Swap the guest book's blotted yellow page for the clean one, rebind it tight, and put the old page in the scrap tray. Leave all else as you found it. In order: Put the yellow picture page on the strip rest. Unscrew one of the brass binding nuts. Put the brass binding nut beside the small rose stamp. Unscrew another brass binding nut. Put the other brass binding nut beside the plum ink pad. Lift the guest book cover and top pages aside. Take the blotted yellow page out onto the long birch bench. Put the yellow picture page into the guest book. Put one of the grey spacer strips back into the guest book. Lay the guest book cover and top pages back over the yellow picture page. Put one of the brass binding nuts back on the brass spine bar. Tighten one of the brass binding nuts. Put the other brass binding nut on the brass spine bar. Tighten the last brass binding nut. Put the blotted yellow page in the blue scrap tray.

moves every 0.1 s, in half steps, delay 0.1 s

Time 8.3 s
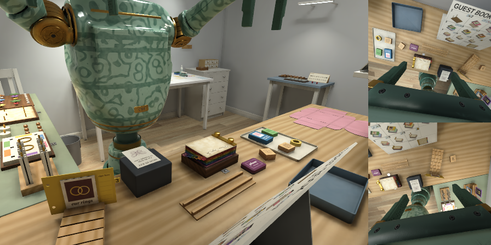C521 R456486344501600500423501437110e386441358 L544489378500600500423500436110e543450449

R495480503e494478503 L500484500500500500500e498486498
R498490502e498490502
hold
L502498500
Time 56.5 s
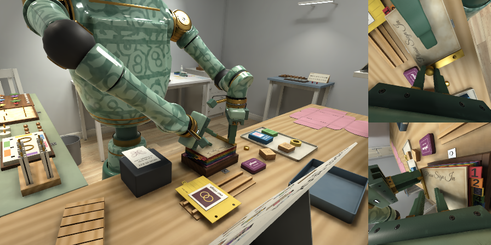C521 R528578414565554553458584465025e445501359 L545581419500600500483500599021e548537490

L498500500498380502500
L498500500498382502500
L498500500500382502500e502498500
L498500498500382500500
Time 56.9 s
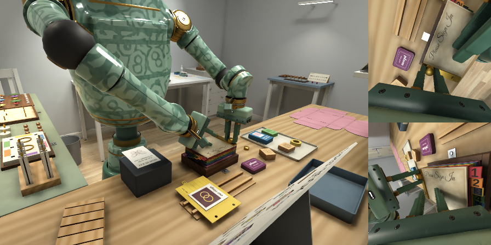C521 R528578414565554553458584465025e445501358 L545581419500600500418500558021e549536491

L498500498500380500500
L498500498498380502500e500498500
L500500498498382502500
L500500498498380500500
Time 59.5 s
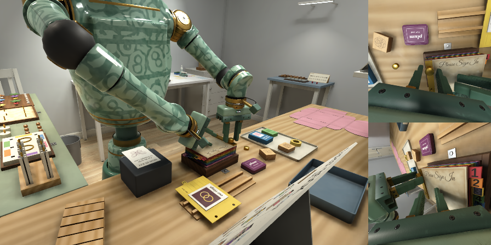C521 R528578414565554553458584466025e445501358 L545580419499600500401499487033e549536491

L500500500500618498500e496506499
L500500500500618498500
L500500500500620500500
L500498500500620500500e494504499
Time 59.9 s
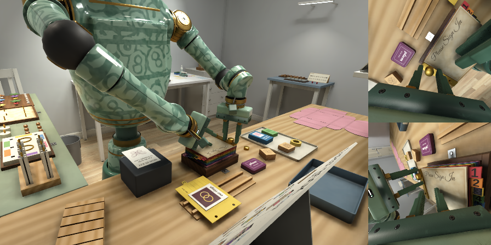C521 R528578414565554553458584466025e445501358 L545581419500600500428500570033e549537491

L500498500500618498500
L500500500500618498500e492506499
L500500502500618500500
L500500502500620500500e494506499
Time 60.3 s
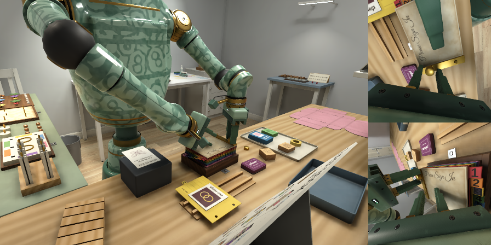C521 R528578414565554553458584466025e445501359 L545580419500600500499500600033e547537490

L500500500500620498500
L498500500500618498500
L500498500500618500500e494506497
L500498500500618500500
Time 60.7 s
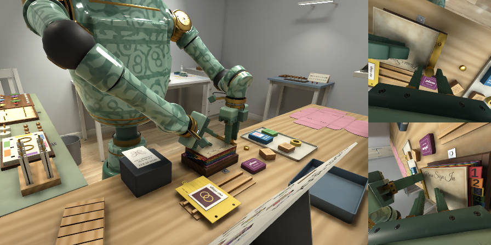C521 R528578414565554553458584466025e445501358 L545581419500600500584500554033e546539490

L500500500500620498500
L500500500500618498500e494504499
L500500500502610500500
L500500500502570500500
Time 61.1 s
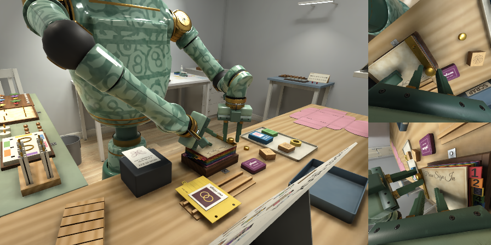C521 R528578414565554553458584465025e445501359 L545580419500600500595500469033e545539490

hold
hold
hold
L500500502498488500467
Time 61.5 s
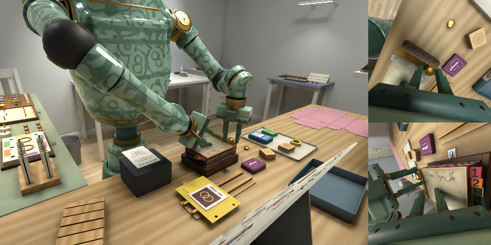C521 R528578414565554553458584466025e445501359 L545580419500600500587500450033e546539490

L500500502498470500500
L500500500500434500500e498502500
L500498500500400502500
L500498500500384502500
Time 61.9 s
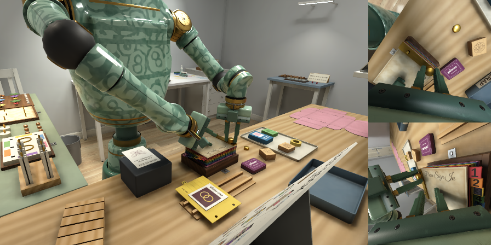C521 R528578414565554553458584465025e445501359 L545581419500600500599500484021e546539490

L500500500500382500500e502498500
L500500500500382500500
L500500500500382500500
L500500500500380500500e504498501
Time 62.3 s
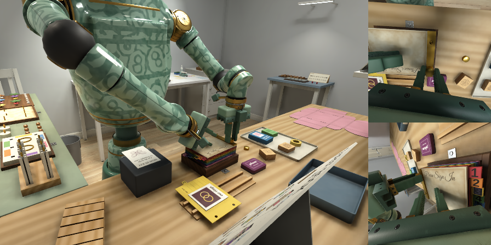C521 R528578414565554553458584465025e445501359 L545580419500600500574500567021e547538490

L500500500498380500500
L500500500498382500500
L500500500500382502500e502498500
L500500500500380502500
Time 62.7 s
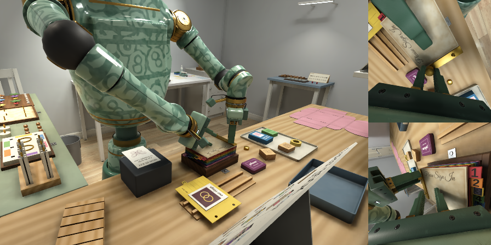C521 R528578414565554553458584465025e445501358 L545580419500600500494500600021e548537490

L500500500500380500500
L500500500500382500500e502498500
L500500500498382500500
L500500500498382500500
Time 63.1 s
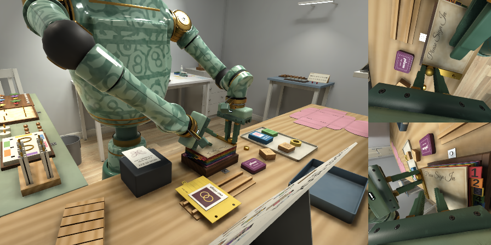C521 R528578414565554553458584466025e445501358 L545580419500600500418500557021e549536491

L500500500500382500500e502496500
L500500500500380500500
L500500500498380500500
L500500500498382502500e502498500
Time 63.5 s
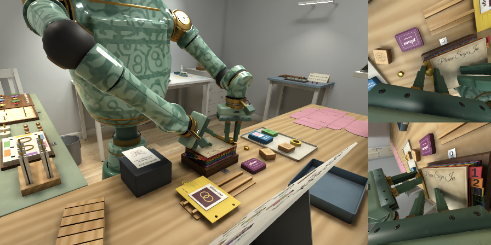C521 R528578414565554553458584465025e445501359 L545580419500600500404500472021e550535491

L500500500500382502500
L500500500500380502500e502498500
L500500500498380500500
L500500500498382500500
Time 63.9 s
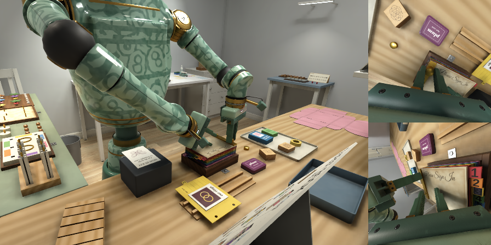C521 R528578414565554553458584466025e445501359 L545580419500600500452500412021e550535491

L500500500498390500500e502500500
L500500500500430500500
hold
hold
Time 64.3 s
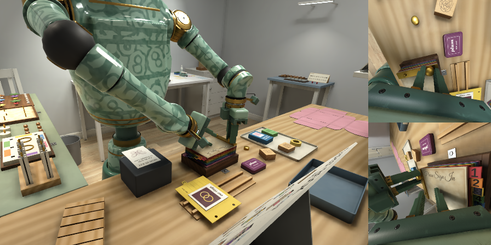C521 R528578414565554553458584466025e445501358 L545580419500600500525500403021e551534491

hold
L500500500500510500512
L500500500500528500500
L500500500500566500500
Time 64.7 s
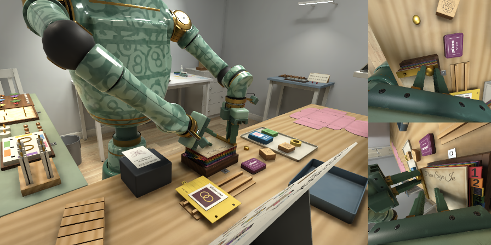C521 R528578414565554553458584466025e445501358 L545580419500600500519500402033e551534491

L498500500500602500500e494506501
L498500500500616500500
L500498500500618500500
L502498500500618500500e496504499
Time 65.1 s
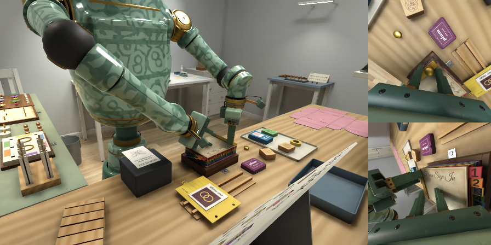C521 R528578414565554553458584466025e445501358 L544581419500600500458500409033e550535491

L500498500500620498500
L498500502500620498500e494506499
L500500502502618500500
L500500500502618500500e494506497
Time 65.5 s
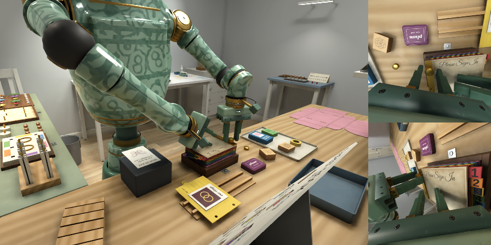C521 R528578414565554553458584466025e445501359 L545580419500600500401500488033e549536491

L500498500500618498500
L498500500500620498500
L500500500500618500500e494506499
L500500500500618500500
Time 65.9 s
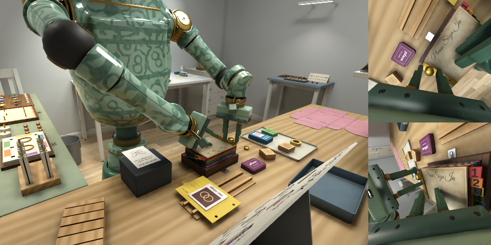C521 R528578414565554553458584466025e445501358 L545580419500600500429500570033e548537491

L500500500500618498500
L500498500500620498500e494506499
L500498500500620500500
L500500502502618500500
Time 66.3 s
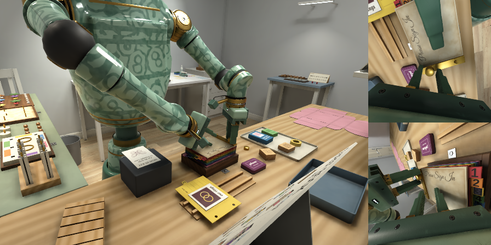C521 R528578414565554553458584466025e445501358 L545580419500600500510500599033e547538490

L500500500500618498500e494506499
L500500500500618498500
L500500500500620500500e492508499
L500498500500620500500
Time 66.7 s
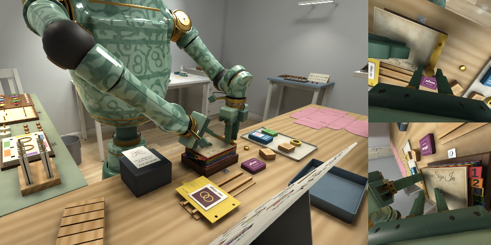C521 R528578414565554553458584466025e445501358 L545580419500600500584500555033e546539490

L498500500500620500500
L500500500500618498500e492506499
L500500500500610498500
L500498502500568500500
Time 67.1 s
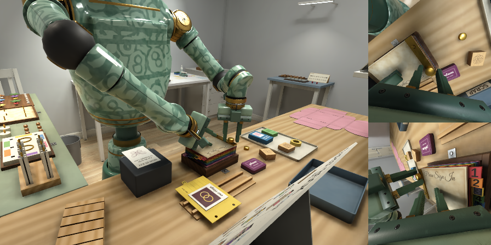C521 R528578414565554553458584466025e445501359 L545580419500600500595500469033e545540490

L500500502500524500500
L500500500500504500500
hold
L500498500500498500467
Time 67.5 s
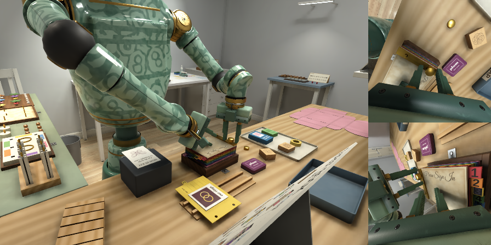C521 R528578414565554553458584466025e445501359 L545580419500600500587500450033e545540490

L500500500500488500500
L500500500500470500500
L500500500500434500500e500500498
L500500500500400500500
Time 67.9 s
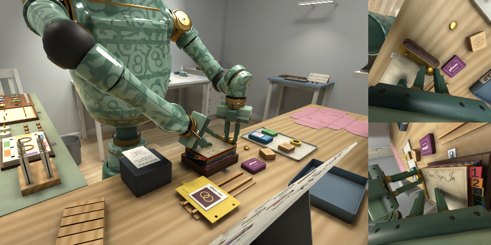C521 R528578414565554553458584465025e445501359 L545580419500600500594500466021e545539490

L500500500500386502500e502498500
L500500500500382502500
L500500500500380500500e504498501
L500500500500380500500
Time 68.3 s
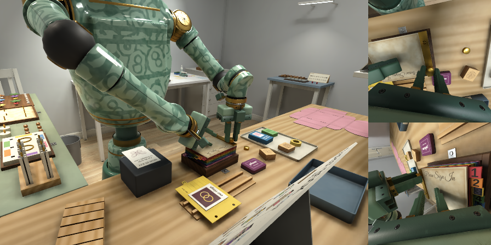C521 R528578414565554553458584465025e445501358 L545580419500600500587500549021e546539490

L498500500498382500500e504496503
L498500500498380500500
L498500500500380502500e502498500
L498500500500382502500
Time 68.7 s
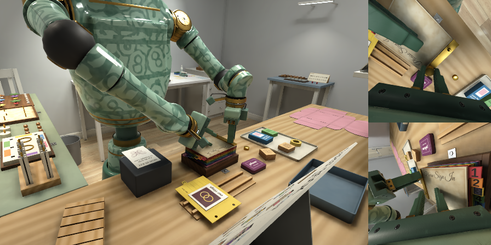C521 R528578414565554553458584465025e445501359 L545580419500600500516500599021e548537490

L498500500498382500500e502498502
L498500500498380500500
L498500500498380502500
L498500500498382502500e502498500
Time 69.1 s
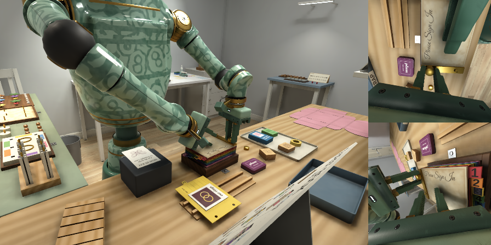C521 R528578414565554553458584465025e445501359 L545580419500600500433500574021e549536491

L498500500500382502500
L498500500500380502500e502498498
L498500500500380500500
L500500500498382500500e502498500
